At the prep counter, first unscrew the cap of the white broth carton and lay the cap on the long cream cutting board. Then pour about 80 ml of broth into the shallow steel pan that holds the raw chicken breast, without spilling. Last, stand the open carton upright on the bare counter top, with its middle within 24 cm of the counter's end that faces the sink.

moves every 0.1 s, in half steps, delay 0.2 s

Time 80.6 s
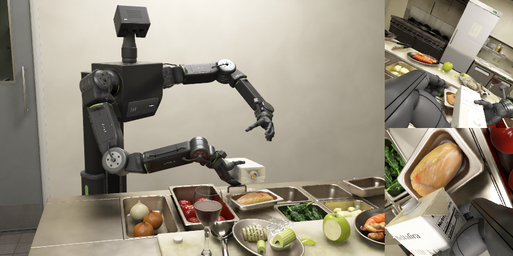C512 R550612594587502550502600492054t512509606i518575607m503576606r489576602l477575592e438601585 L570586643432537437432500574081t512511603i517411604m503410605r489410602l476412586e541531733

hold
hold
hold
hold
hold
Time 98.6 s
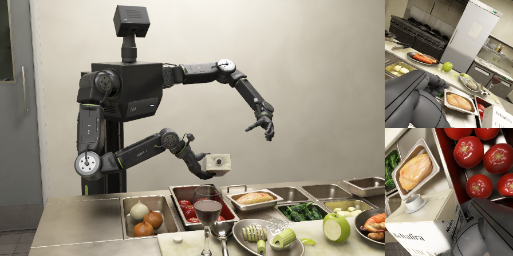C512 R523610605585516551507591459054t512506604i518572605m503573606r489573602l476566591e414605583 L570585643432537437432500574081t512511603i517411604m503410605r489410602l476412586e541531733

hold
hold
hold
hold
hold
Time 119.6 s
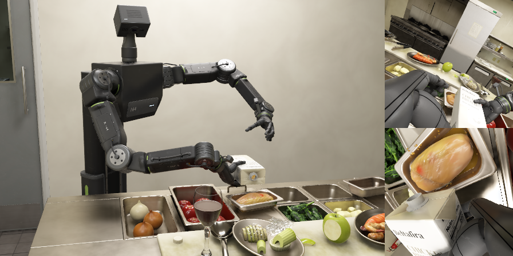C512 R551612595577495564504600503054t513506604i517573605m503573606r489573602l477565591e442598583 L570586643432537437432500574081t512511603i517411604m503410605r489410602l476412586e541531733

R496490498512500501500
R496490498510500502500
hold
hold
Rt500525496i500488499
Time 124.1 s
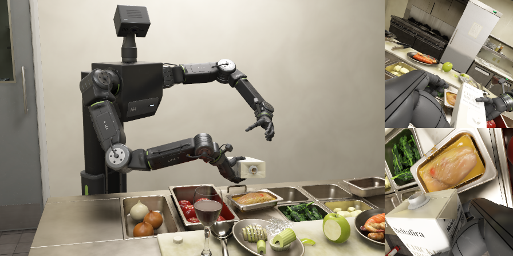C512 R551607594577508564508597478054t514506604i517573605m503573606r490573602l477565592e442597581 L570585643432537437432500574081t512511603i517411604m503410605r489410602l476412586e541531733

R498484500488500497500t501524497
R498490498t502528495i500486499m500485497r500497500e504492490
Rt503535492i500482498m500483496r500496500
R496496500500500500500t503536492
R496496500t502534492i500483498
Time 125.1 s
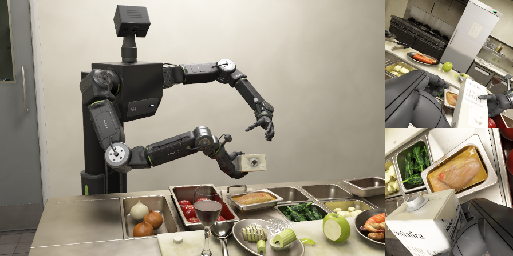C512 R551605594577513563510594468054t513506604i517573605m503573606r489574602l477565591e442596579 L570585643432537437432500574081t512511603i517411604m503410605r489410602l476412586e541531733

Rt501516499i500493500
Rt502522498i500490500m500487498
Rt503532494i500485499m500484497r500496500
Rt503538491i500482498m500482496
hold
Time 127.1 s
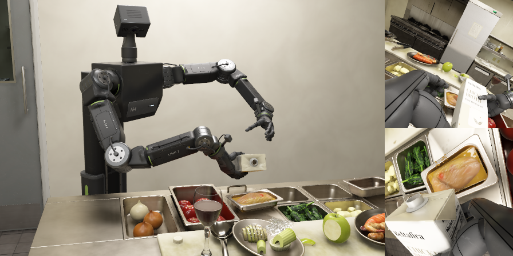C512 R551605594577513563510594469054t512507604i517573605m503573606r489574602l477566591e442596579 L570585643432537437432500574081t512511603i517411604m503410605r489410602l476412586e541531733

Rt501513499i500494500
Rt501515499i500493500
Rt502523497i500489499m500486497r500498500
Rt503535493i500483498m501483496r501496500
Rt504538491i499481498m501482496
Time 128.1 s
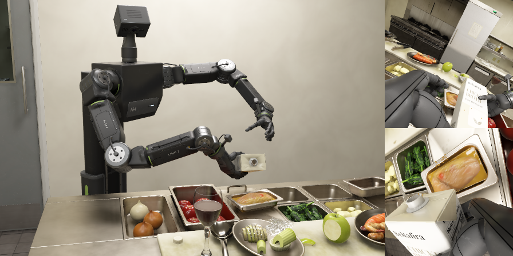C512 R551605594577513563510594469054t512506604i518573605m503573606r490574602l477566591e442596579 L570585643432537437432500574081t512511603i517411604m503410605r489410602l476412586e541531733

Rt501516499i500493500m500488498r500499500
Rt501516499
Rt502519499i500491500m500487498
Rt503529496i499486499m500485497r500497500
Rt504537492i499482498m500482496r500496500
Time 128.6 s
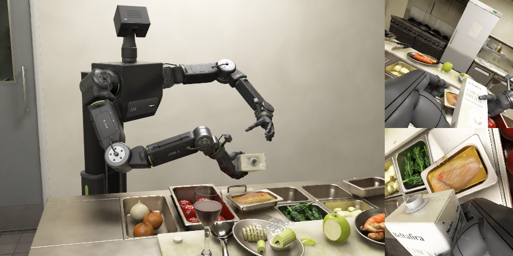C512 R551605594577513563510594469055t511505604i518573605m503573606r490574602l477566591e442596579 L570585643432537437432500574081t512511603i517411604m503410605r489410602l476412586e541531733

Rt504538491i499481498
Rr500496500
Rt503536491i500482498
Rt503532494i500484499m501483497
Rt502529495i500485499m501484497r500497500
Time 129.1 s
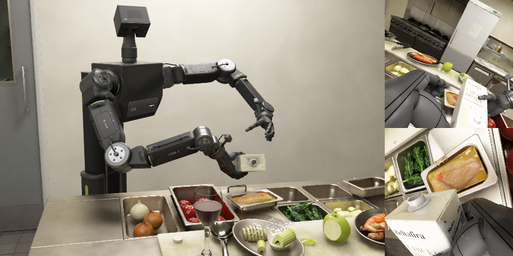C512 R551605594577513563510594469053t512507605i517573605m503573606r489574602l476565591e442596579 L570585643432537437432500574081t512511603i517411604m503410605r489410602l476412586e541531733

Rt502525496i500488499m501485497
Rt501519498i500491500m500487498r500498500
Rt501515499i500493500m500488498r500499500
Rt501514499
Rt501519498i500491500m501487498
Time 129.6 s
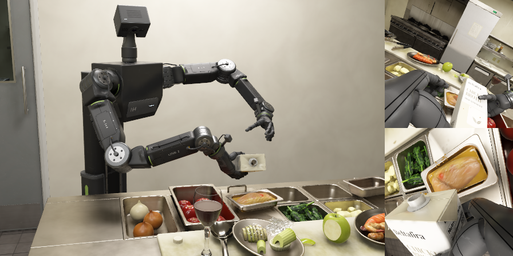C512 R551605594577513563510594469055t512506604i518573605m503573606r489574602l477565591e442596579 L570585643432537437432500574081t512511603i517411604m503410605r489410602l476412586e541531733

Rt502530495i500486499m501484497r500497500
Rt504538491i499481498m500482496r500496500
Rm500482496l500498500
Rt504536492i499482498
Rt503533493i500483498m501483496
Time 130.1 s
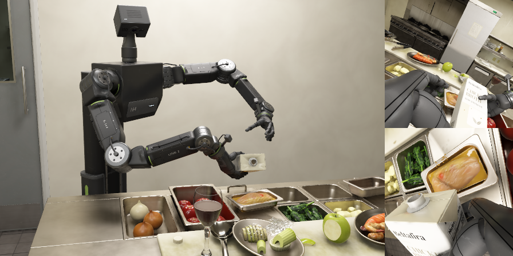C512 R551605594577513563510594469054t512507604i517573605m503573606r489574602l476565591e442596579 L570585643432537437432500574081t512511603i517411604m503410605r489410602l476412586e541531733

Rt502528495i500486499m501485497r500497500l501499500
Rt502522498i500490500m500486498r500498500
Rt501517499i500492500m500488498r500499500
Rt501514499i500493500
Rt501517499
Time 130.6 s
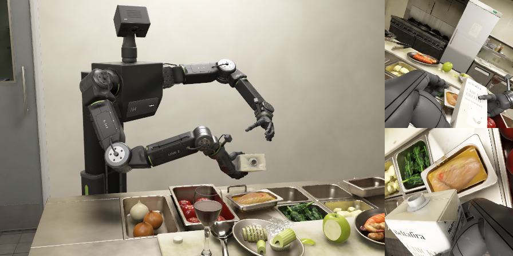C512 R551605594577513563510594469055t512506604i518573605m503573606r489574602l477565591e442596579 L570585643432537437432500574081t512511603i517411604m503410605r489410602l476412586e541531733

Rt502527496i500488499m500485497r500498500
Rt504538491i499481498m500482496r501496500
Rt504539490l500498500
Rt504537491
Rt503534493i500483499m501483497
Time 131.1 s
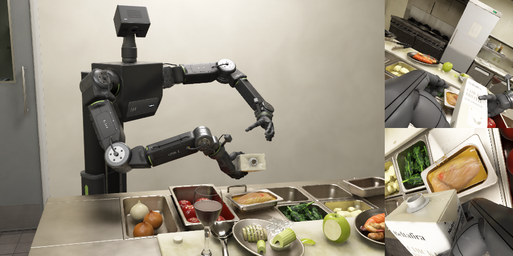C512 R551605594577513563510594469054t512507604i517573605m503573606r490574602l477566591e442596579 L570585643432537437432500574081t512511603i517411604m503410605r489410602l476412586e541531733

Rt503528495i500486499m501484497r500497500
Rt502522497i500489499m501486497r500498500l500499501
Rt501516499i500492500m500488498r500499500
Rt501513499i500494500l500499500
Rt501513499m500489498r500499500l501500500
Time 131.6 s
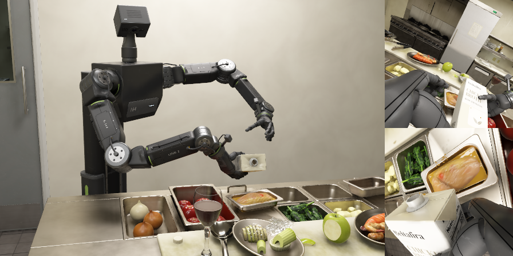C512 R551605594577513563510594469055t512506604i518573605m503573606r490574602l477566592e442596579 L570585643432537437432500574081t512511603i517411604m503410605r489410602l476412586e541531733

Rt502518499i500492500m500488498
Rt502528496i500487499m500485497r500498500l500499500
Rt504536492i499482498m500482496r500496500
hold
Rt504534493i499483499m501483497l500498500
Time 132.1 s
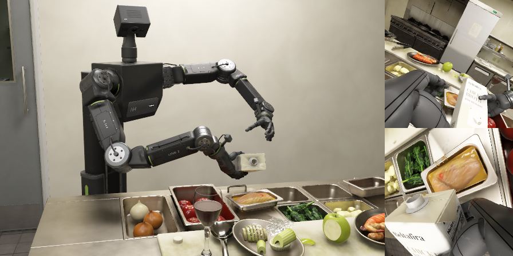C512 R551605594577513563510594469054t511506604i518572605m503573606r490574602l477566592e442596579 L570585643432537437432500574081t512511603i517411604m503410605r489410602l476412586e541531733

Rt503532494i500485499m501484497
Rt502527496i500487499m501485497r500497500
Rt502522497i500489499m500486497r500498500
Rt502518498i500491499m500487498
Rt501517499i500492500r500499500
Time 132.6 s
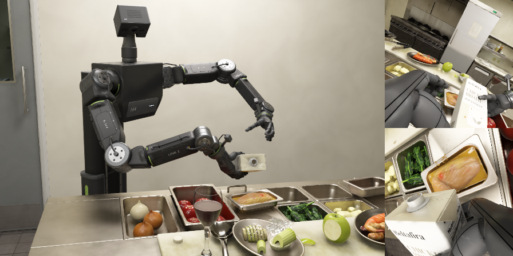C512 R551605594577513563510594469054t512506604i518573605m503573606r489574602l477566592e442596579 L570585643432537437432500574081t512511603i517411604m503410605r489410602l476412586e541531733

Rt501516499i500493500m500488498
Rt502518499i500492500
Rt503526497i499488500m500486498r500498500l500498500
Rt503532494i499485499m500484497r500497500
Rt503533494i499484499
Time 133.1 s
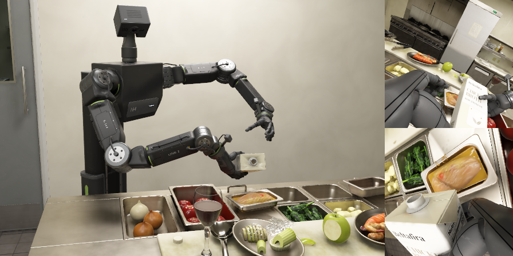C512 R551605594577513563510594469055t512505604i518573605m503573606r489574602l477566592e442596579 L570585643432537437432500574081t512511603i517411604m503410605r489410602l476412586e541531733

Rt503534493i500483498m501483497r500496500
Rt503533494i500484499
Rt503531494i500485499m501484497r500497500
Rt502528495i499486499
Rt502525496i499488499m500486497r500498500
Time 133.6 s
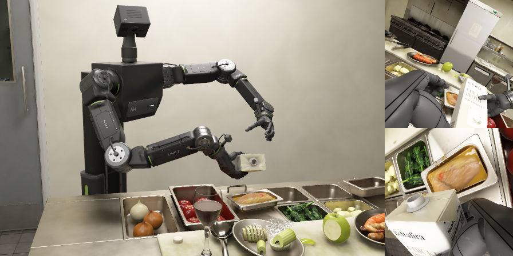C512 R551605594577513563510594469054t512506604i518572606m504573606r489574602l476565591e442596579 L570585643432537437432500574081t512511603i517411604m503410605r489410602l476412586e541531733

Rt502522498i500490500m500486498l500499500
Rt502520498i500491500m500487498
Rt502519498r500499500
Rt502524497i500489499m500486497r500498500
Rt503532494i499484498m500483497r500497500
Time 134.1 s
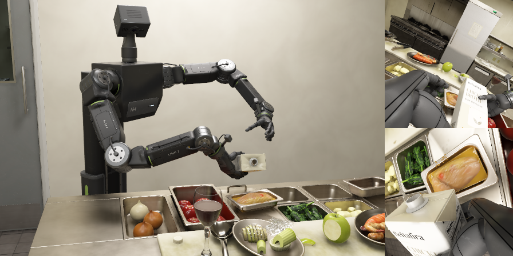C512 R551605594577513563510594469055t512506604i518573606m503573606r489574602l476566591e442596579 L570585643432537437432500574081t512511603i517411604m503410605r489410602l476412586e541531733

Rt503534493i499483498
Rt503533494i500484499
Rt503531495i500485499m501484497
Rt503529495i500486499
Rt502525496i500488499m500486497
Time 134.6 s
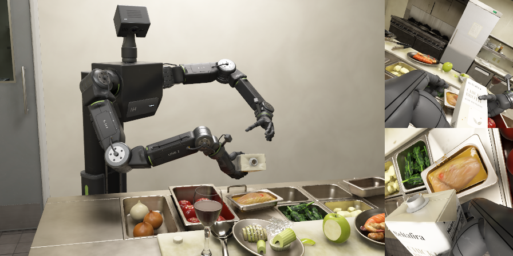C512 R551605594577513563510594469054t511506604i518572605m503573606r489574602l476566591e442596579 L570585643432537437432500574081t512511603i517411604m503410605r489410602l476412586e541531733

Rt502522498i500490500m500486498r500498500
Rt502520498i499491500m500487498
Rt502523497i499489499m500486497
Rt503528496i499487499m500485497r500497500
Rt503531494i500485499m501484497
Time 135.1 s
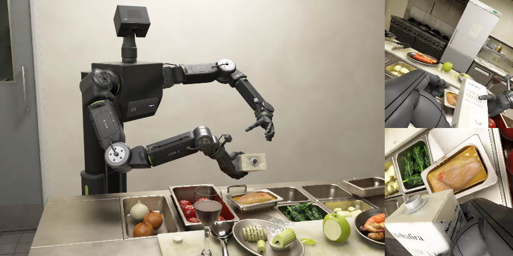C512 R551605594577513563510594469055t512506604i517573605m503573606r489574602l476566591e442596579 L570585643432537437432500574081t512511603i517411604m503410605r489410602l476412586e541531733

hold
Rt503530495
Rt502528495i500486499
Rt502526496i499487499m500485497
Rt502523497i499489499m500486497r500498500
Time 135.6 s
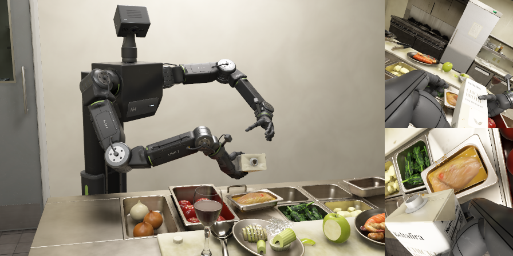C512 R551605594577513563510594469054t512506604i518573605m504573606r489574602l476566591e442596579 L570585643432537437432500574081t512511603i517411604m503410605r489410602l476412586e541531733

Rt502521498i499490500m500487498
Rt502520498i500491500
hold
Rt502527496i500487499m500485497
Rt503531495i500485499m500484497r500497500
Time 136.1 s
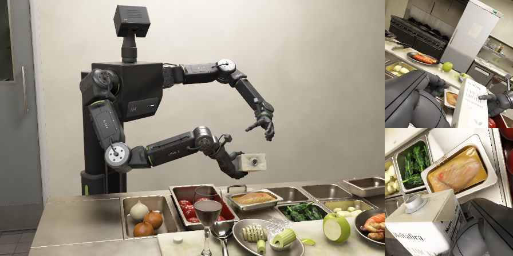C512 R551605594577513563510594469055t512506604i518573605m503573606r489574602l476566591e442596579 L570585643432537437432500574081t512511603i517411604m503410605r489410602l476412586e541531733

Rt503532494i499484499
hold
Rt503531495i500485499
hold
Rt503529495i500486499
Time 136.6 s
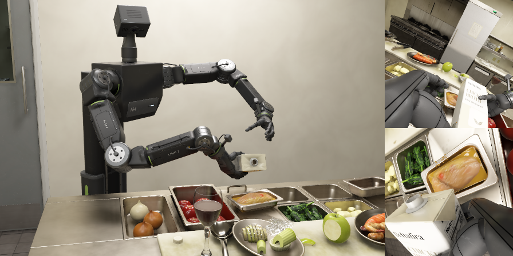C512 R551605594577513563510594469054t512506604i517573606m503573606r489574602l476566591e442596579 L570585643432537437432500574081t512511603i517411604m503410605r489410602l476412586e541531733

Rt502526496i499487499m500485497
Rt502524496i499488499r500498500
Rt502523497i500489499m501486497
Rt502522498i500490500m501486498
Rt502525497i500488500
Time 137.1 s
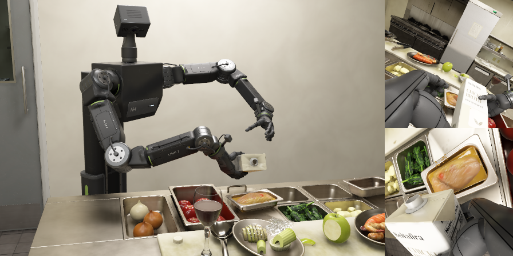C512 R551605594577513563510594469054t512506604i517573605m503573606r489574602l476566591e442596579 L570585643432537437432500574081t512511603i517411604m503410605r489410602l476412586e541531733

Ri500488499
Rt503530495i500485499m500484497r500497500
Rt503532494i499484499m500483497
hold
hold
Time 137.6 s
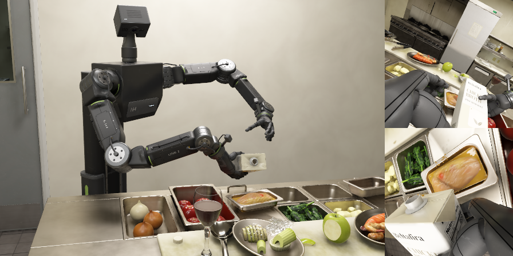C512 R551605594577513563510594469054t511506604i518573605m503573606r489574602l476566591e442596579 L570585643432537437432500574081t512511603i517411604m503410605r489410602l476412586e541531733

Rt503531494i500485498
hold
Rt503528495i500486499m501484497
Rt502525496i500488499m501485497
Rt502521498i500490500m500486498r501498500
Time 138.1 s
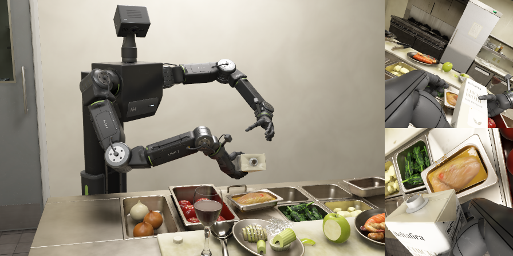C512 R551605594577513563510594469054t512506604i518573605m503573606r489574602l476566591e442596579 L570585643432537437432500574081t512511603i517411604m503410605r489410602l476412586e541531733

Rt502519498i500491500m500487498
Rt502517499i500492500r500499500
Rm500488498
Rt502525497i499488499m500486497r500498500
Rt503532494i499485499m500484497r500497500
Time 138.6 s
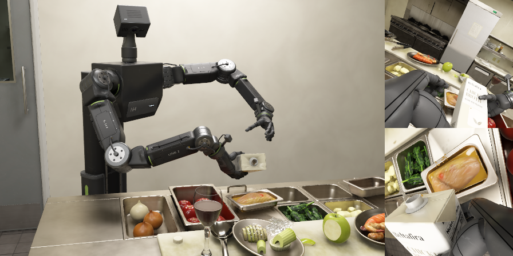C512 R551605594577513563510594469055t512505604i518573605m503573606r489574602l476566591e442596579 L570585643432537437432500574081t512511603i517411604m503410605r489410602l476412586e541531733

Rt503535493i499483499m500483497r500496500
hold
Rt503533494i500484499
Rt503531494i500485499m501484497
Rt503528495i500486499r500497500
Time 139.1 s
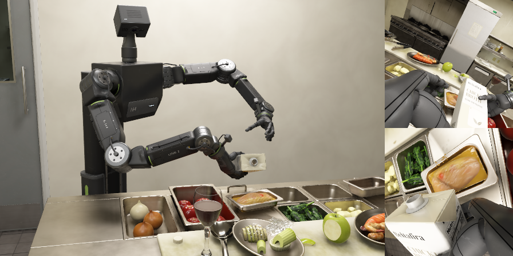C512 R551605594577513563510594469054t511506604i517573606m503573606r489574602l476566591e442596579 L570585643432537437432500574081t512511603i517411604m503410605r489410602l476412586e541531733

Rt503525496i500488499m500485497
Rt502523497i500489499m500486497r500498500
Rt502522498i499490500m500486498
Rt502520498i499491500m500487498
Rt502519499
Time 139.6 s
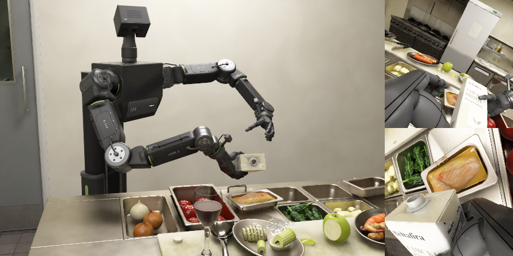C512 R551605594577513563510594469054t512506604i518573605m503573606r489574602l476566591e442596579 L570585643432537437432500574081t512511603i517411604m503410605r489410602l476412586e541531733

Rt502523497i500489499m500486497
Rt503533494i500484499m501483497r500497500
Rt504538491i500481498m501482496r500496500
hold
Rt503536492i499482498
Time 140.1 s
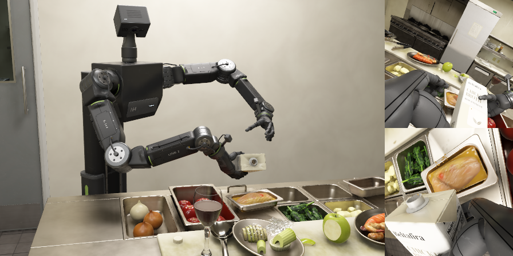C512 R551605594577513563510594469054t512506604i518572606m503573606r489574602l476566591e442596579 L570585643432537437432500574081t512511603i517411604m503410605r489410602l476412586e541531733

Rt503533493i499484498m500483496
Rt503528495i500487499m500485497r500497500
Rt502522497i500489499m500486497r500498500
Rt501518498i500492500m500487498
Rt501515499i500493500m500488498r500499500
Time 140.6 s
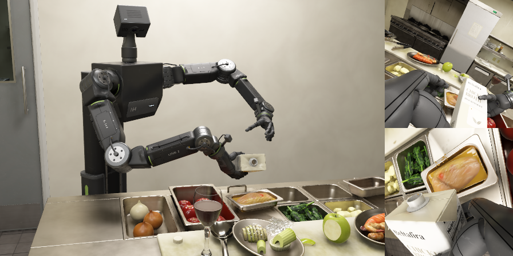C512 R551605594577513563510594469054t512506604i518573605m503573606r489574602l476566591e442596579 L570585643432537437432500574081t512511603i517411604m503410605r489410602l476412586e541531733

Rt501514499i500494500
Rt502517499i500493500
Rt502525497i500488499m501486497r500498500
Rt503533494i500484499m501483497r501497500
R496494498498500498500t503535493i499483499r501496500
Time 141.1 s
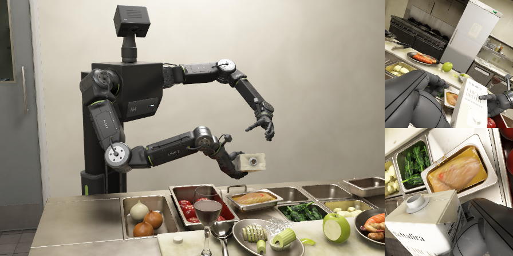C512 R551605594577513563510594469055t511505604i518573605m503573606r489574602l476566591e442596579 L570585643432537437432500574081t512511603i517411604m503410605r489410602l476412586e541531733

R498486496490500498500t504534494i499484499
R498474492478502497500t504532494i499485499r500497500
R497464488468502493500t503530495m500484497
R497456486460502492500t503528495i500487499
R497454486458502492500t502525496i500488499m500485497
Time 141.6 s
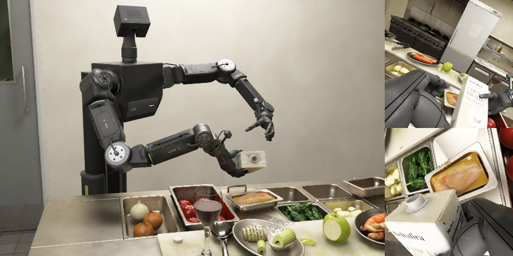C512 R551601593578519560511590457054t512506604i518572606m504573606r490574602l476566591e442594577 L570585643432537437432500574081t512511603i517411604m503410605r489410602l476412586e541531733

R495454482458502492500t502523497i500489499m500486497r500498500
R491454478458504494500t502522498i500490500m500486498
R483456469458506494500t502520498i500491500m500487498
R468460455458510496500t502521498
R451468438460514498500t503528496i499487499m500485497
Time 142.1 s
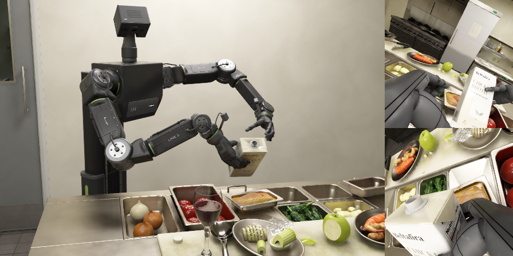C512 R550592588580533549515569429055t511505604i518572606m503573606r490574602l476566591e443591573 L570586643432537437432500574081t512511603i517411604m503410605r489410602l476412586e541531733

R432476423464518500500t503532494i499485498m500484497r500497500e448488460
R420484411470522501500t504533494i499484499e436486457
R412488406472524503500e428486459
R412490404474526503500t503531495i500485499m501484497e424484463
R412492404474524503500t502530495i500485499e422482467
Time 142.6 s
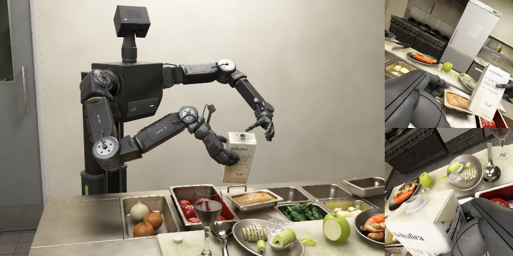C512 R537587570586544527503547412054t512506604i517572606m503573606r489574602l476566591e431588565 L570585643432537437432500574081t512511603i517411604m503410605r489410602l476412586e541531733

R412490404474524503500i500486499e423480471
R412492404472524503500t502529495e423476473
R412492404472526503500e423474477
R412492406474526503500e423470479
R410492408476526503500e423468483
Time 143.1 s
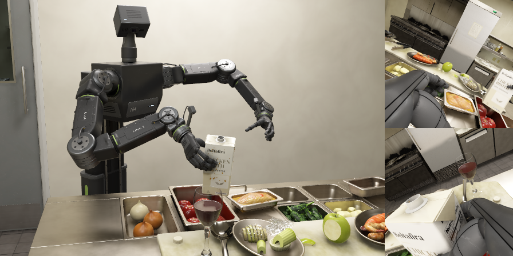C512 R518586548587549500486527405054t511506604i517572606m503573606r489574602l476566591e413583558 L570585642432537437432500574081t512511603i517411604m503410605r489410602l476412586e541531733

R406494410478526503500e423464485
R400498414480526503500e421458490
R396498421482526503500e420452492
R393500425486528503500e420444494
R389502431490528502500e422434495
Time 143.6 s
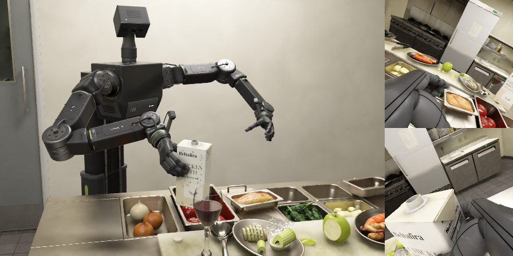C512 R497585527584548476467510406054t512506604i517572606m503573606r489574602l476566591e394574554 L570585642432537437432500574081t512511603i517411604m503410605r489410602l476412586e541531733

R385506435494528502500e424422497
R381508441496528502500e424426505
R380508447498528500500e432428511
R386508453500526500500t501528495i500487499m501485497e437462525
R390506455500524500500e436528551
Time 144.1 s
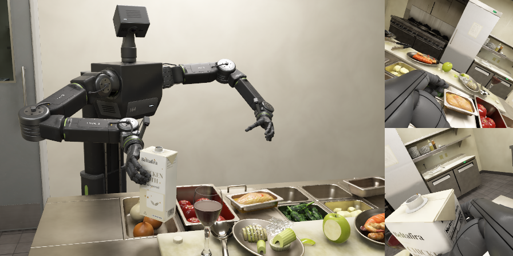C512 R472586511577547457448505415054t512506604i517572606m503573606r489574602l476565591e377557554 L570585642432537437432500574081t512511603i517411604m503410605r489410602l476412586e541531733

R384506451500526502500e437584577
R376506448500528502500t501527496i500488499e448606590
R372508448498530500500t501524497i500489499m500486497e464598590
R372512450498530500500t501522498i500491500m500487498r500498500
R376514450500528500500t500520498
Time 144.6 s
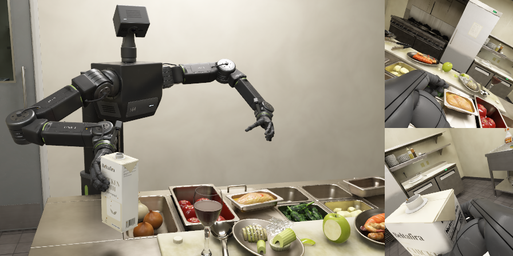C512 R444588498566548442432505427054t511505604i518572605m503573606r489574602l476565591e364571570 L570585642432537437432500574081t512511603i517411604m503410605r489410602l476412586e541531733

R384520453500526500500t500522498e478522543
R408532464500522500500t501529496i500488499m501486498e485516531
R437546477500516500500t502533494i500485498m501485497r501497500e495518522
R465554488t503535493i500484498m501484497e503518516
R484550497e506518510
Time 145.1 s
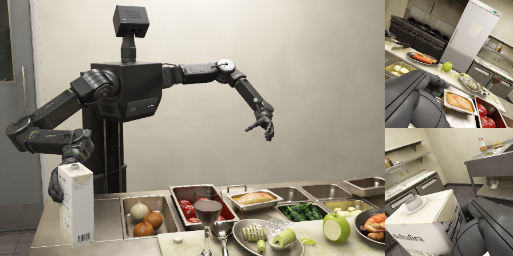C512 R425594489557548433422505438054t510505604i518572606m503572606r489574602l476566591e359577580 L570585642432537437432500574081t512511603i517411604m503410605r489410602l476412586e541531733

R494532502t503533494i500486499e504512506
Rt503530495i500487499m500485497e502506502
Rt502528496i500488499
Rt502526496i500489499m500486497r500498500
R498496502498500500500
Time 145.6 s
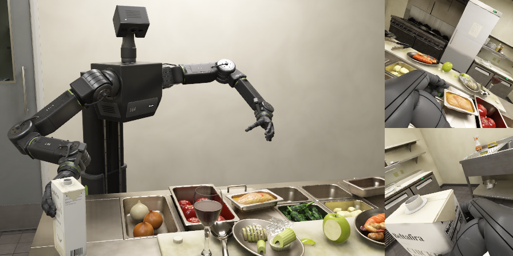C512 R423601489555548432421505439054t511505604i518572605m503572606r490574602l476566591e360580581 L570585642432537437432500574081t512511603i517411604m503410605r489410602l476412586e541531733

Rt502525497i500490499
Rt502524497
Rm501487497
Rm501487498
Rt501523498i500491500
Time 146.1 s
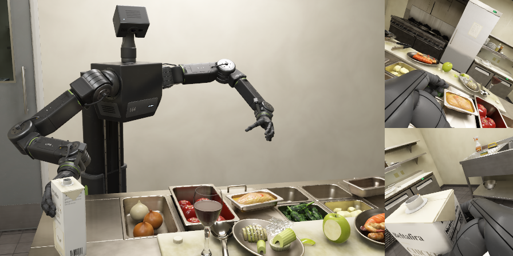C512 R423601488555548432421505439054t511505604i518572605m503572606r490574602l476565591e360580581 L570585642432537437432500574081t512511603i517411604m503410605r489410602l476412586e541531733

R500498504
R500498506
Rt502527496i500489499m500486497
Rt502531495i500486499m500485497
Rt502533494i499485499m500484497r500497500
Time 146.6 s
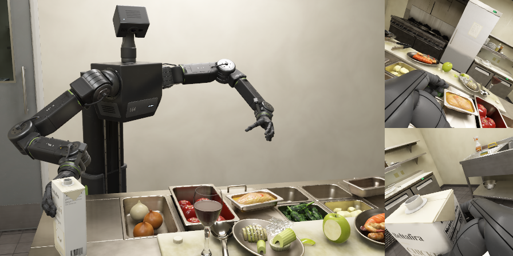C512 R423601489555548432421505439054t511505604i518572605m503572606r490574602l476565591e360580582 L570585642432537437432500574081t512511603i517411604m503410605r489410602l476412586e541531733

hold
Rt502531494i500486499
hold
Rt502529495m501485497
Rt501528496i500487499
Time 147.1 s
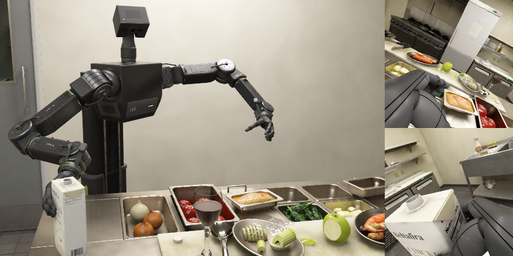C512 R423601489555548432421505439054t511506604i518572605m503572606r489573603l476565591e360580582 L570585642432537437432500574081t512511603i517411604m503410605r489410602l476412586e541531733

Rt501526496i500489499m501486497
Rt501525496r500498500
Rt501524497i500490499
Rt501523498m500487498
Ri500491500
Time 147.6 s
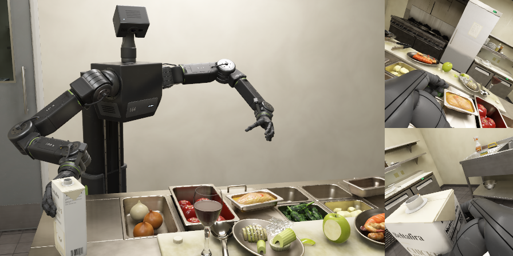C512 R423601489555548432421505439054t511505604i518572605m503572606r489573603l476565591e360580582 L570585642432537437432500574081t512511603i517411604m503410605r489410602l476412586e541531733

Rt501522498
Rt501525497i500490500
Rt501528496i500488499m501486497
Rt502532495i500486499m501485497r500497500
Rt502532494
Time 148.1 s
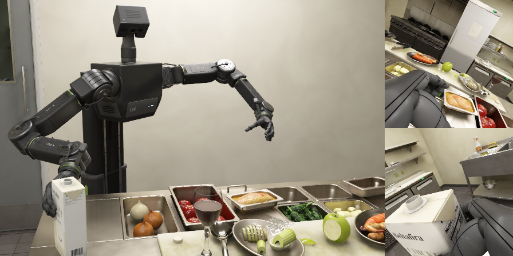C512 R423601489555548432421505439054t511505604i518572606m503572606r489573603l476565591e360580582 L570585642432537437432500574081t512511603i517411604m503410605r489410602l476412586e541531733

hold
hold
Rt502530495
hold
Rt501527496i500488499
